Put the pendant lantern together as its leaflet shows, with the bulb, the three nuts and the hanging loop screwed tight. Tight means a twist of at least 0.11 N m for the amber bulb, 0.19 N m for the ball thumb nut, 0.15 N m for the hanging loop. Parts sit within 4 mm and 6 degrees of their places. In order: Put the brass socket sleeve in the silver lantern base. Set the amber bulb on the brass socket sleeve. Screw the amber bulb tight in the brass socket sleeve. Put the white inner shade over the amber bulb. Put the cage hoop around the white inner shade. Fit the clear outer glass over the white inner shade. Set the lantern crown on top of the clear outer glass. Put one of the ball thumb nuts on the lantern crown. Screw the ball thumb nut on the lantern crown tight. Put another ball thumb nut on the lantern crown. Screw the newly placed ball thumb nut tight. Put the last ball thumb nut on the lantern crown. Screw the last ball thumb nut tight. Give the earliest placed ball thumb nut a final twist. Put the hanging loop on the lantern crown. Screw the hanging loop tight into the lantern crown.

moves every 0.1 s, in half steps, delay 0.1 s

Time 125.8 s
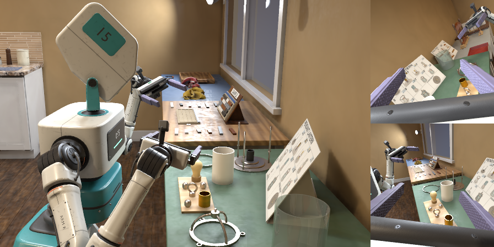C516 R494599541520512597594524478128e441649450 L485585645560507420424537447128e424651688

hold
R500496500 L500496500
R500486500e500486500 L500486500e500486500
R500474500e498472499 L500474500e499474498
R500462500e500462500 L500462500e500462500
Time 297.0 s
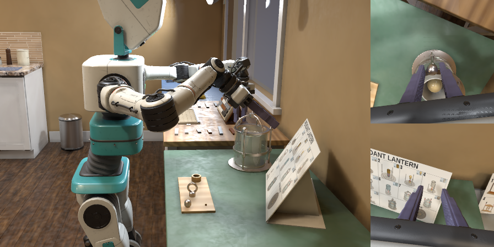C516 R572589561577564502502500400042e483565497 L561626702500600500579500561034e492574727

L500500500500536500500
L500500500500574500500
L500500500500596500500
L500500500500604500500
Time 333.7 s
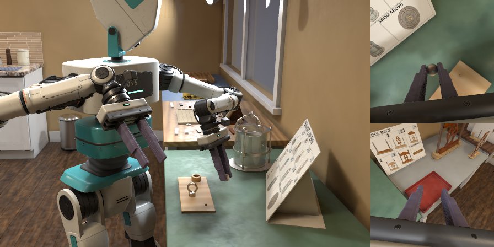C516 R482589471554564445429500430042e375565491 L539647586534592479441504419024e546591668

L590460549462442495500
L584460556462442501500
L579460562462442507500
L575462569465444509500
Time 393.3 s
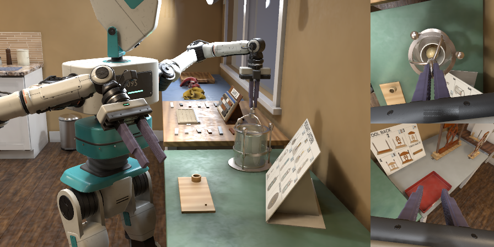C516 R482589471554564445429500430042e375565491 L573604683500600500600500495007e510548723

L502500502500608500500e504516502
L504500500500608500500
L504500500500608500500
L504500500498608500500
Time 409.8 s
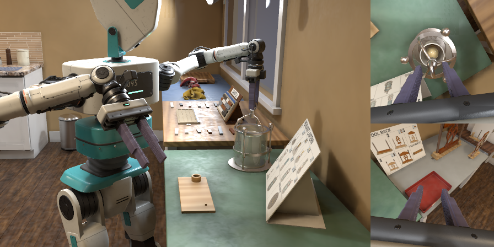C516 R482589471554564445429500430042e375565491 L573605683501600500540500592047e512556723

L500500500
hold
hold
L500500500500478500500
L500500500500452500500
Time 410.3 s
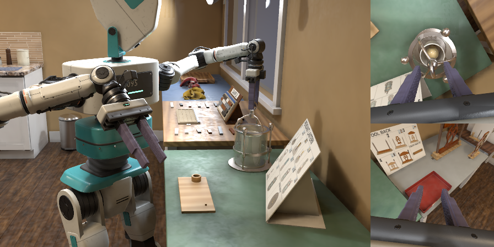C516 R482589471554564445429500430042e375565491 L573605683500600500540500592054e512556723

L500500500500428500500
L500500500500410500500e500500500
L500500500500404500500
L500500500500402500500
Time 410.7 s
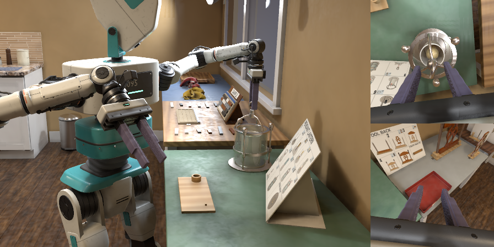C516 R482589471554564445429500430042e375565491 L573605683500600500489500599054e512556723

L500500500500400500500
L500500500500400500500e500500500
L500500502500400500500
L500500500500400500500
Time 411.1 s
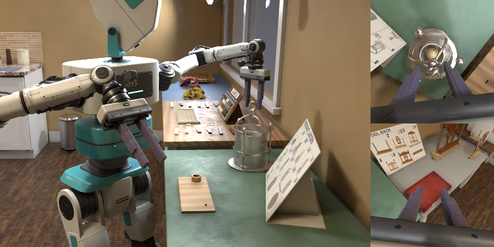C516 R482589471554564445429500430042e375565491 L573605683500600501423500564054e512555723

L500500500500400500500
L500500500500402500500e500500500
L500500500500402500500
L500500500500404500460
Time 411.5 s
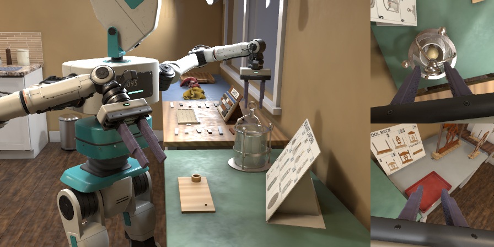C516 R482589471554564445429500430042e375565491 L573605683500600501400500493054e512554723

L500500500500422500460
L500500500500444500460
L500500500500470498500
L500500500500494498461
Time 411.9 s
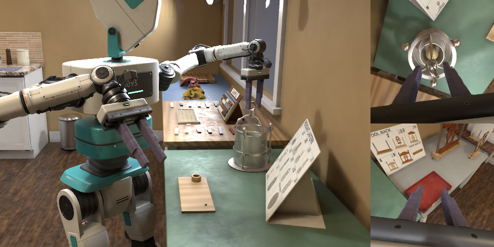C516 R482589471554564445429500430042e375565491 L573605683499600500422500438039e512553723

L500500500500522500500
L500500500500548500500
L500500500500576500500e504510500
L500500500500598500500
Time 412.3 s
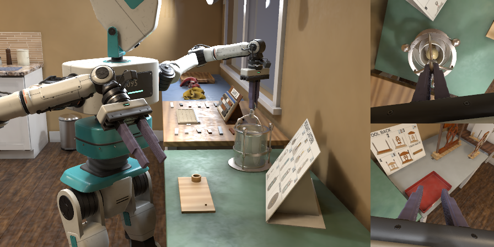C516 R482589471554564445429500430042e375565491 L573605683500600500414500450007e511553723

L502500502500606500500
L502500502500606500500
L502500502500606500500
L502500502500606500500
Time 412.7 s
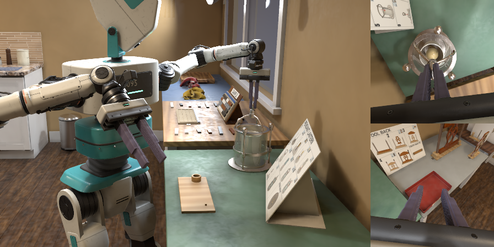C516 R482589471554564445429500430042e375565491 L573605683500600500403500525007e512555723

L504500500500606500500e504510500
L504500500500604500500
L504500500500582500500
L504500500500556500500
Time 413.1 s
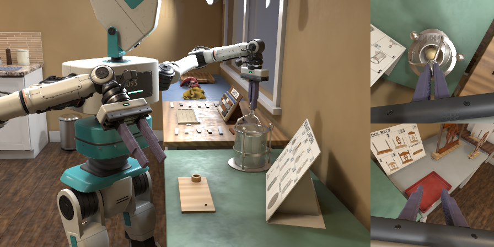C516 R482589471554564445429500430042e375565491 L572605684500600500451500587007e512556724

L504500500500538500500
L504500500500528500500
L504500500500522500500
L506500500500518500500
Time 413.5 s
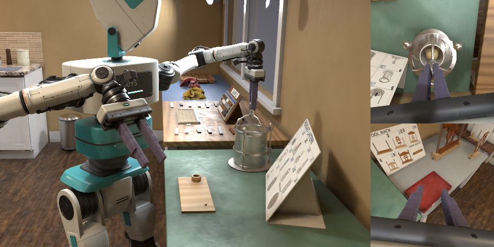C516 R482589471554564445429500430042e375565491 L572605684500600500482500598007e511556724

L506500500500512500500
L506500500500508500500
hold
hold
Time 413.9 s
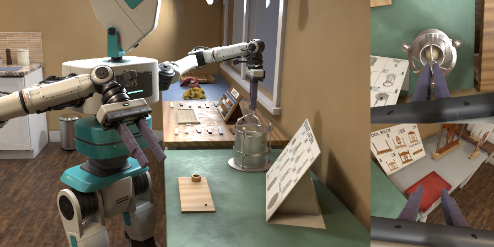C516 R482589471554564445429500430042e375565491 L572605684500600500490500599007e511556724

L502502500500500500500
hold
hold
hold
L500500500500500500500
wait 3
L500500500500500500540
L500500500500500500540
L500500500500502500540
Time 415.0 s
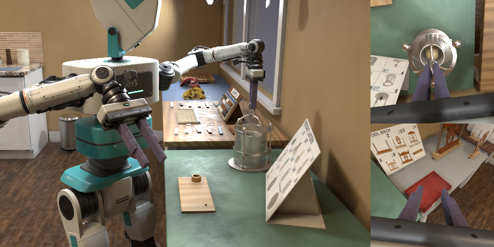C516 R482589471554564445429500430042e375565491 L572605684500600500489500599007e511555724

L500500500500502500540
L500500500500500500528
hold
hold
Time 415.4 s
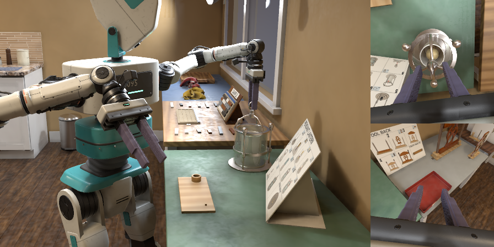C516 R482589471554564445429500430042e375565491 L572605684500600500490500599047e511555724

hold
hold
hold
hold
L502482500500506500500
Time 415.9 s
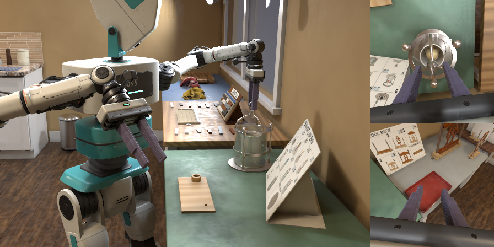C516 R482589471554564445429500430042e375565491 L572605684500600500490500599050e511555724

L504464500502502500540e512498493
L502452496504480498540e511488491
L495450492504456496540e505474492
L493462490506432494538e491450493
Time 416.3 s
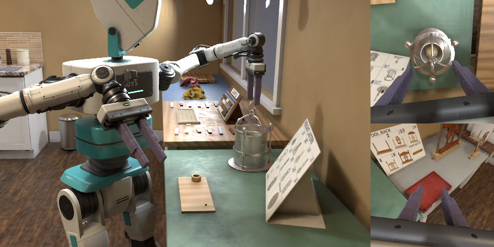C516 R482589471554564445429500430042e375565491 L573597683502600501480499598101e513554723

L491480489505418492500e477426492
L491490485503414490500e469418488
L491492485503412488500e477436486
L491494487503412486500
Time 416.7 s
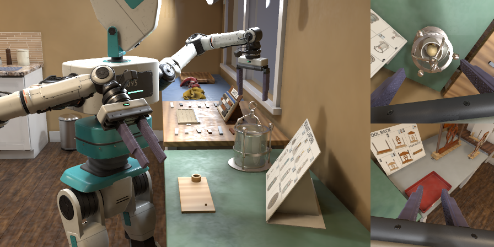C516 R482589471554564445429500430042e375565491 L571592680506599508426498568128e509540720

L491496487501412484500
L491494487499414484500
L491494487499414482500
L491494487498412480500
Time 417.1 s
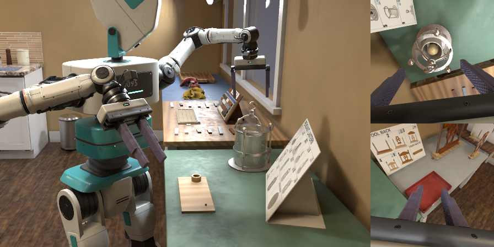C516 R482589471554564445429500430042e375565491 L569591677510598515401509507128e506532717

L491494487496414478500
L491496487496414478500
L491496487494414476500e493472484
L491494487494416474500e491472485
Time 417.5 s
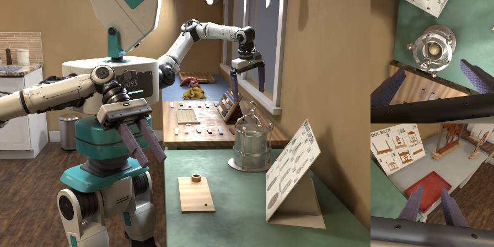C516 R482589471554564445429500430042e375565491 L567590674514597522421524444128e504524713

L491494487494416472500
L491494487492416473500e495480484
L491494487492416471500e499488488
L491494487490418469500e503496492
